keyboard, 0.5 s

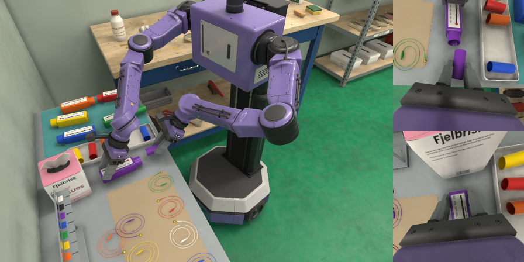R -341 742 589, -47 84 -27, -50 0 87, 44. L -168 739 697, -63 74 -22, -34 -1 94, 29. Base. Camera 779, -2 69 73, 100 3 0

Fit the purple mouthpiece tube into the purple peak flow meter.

R> x10 L> a4 f10 s9 q7 l2 x28
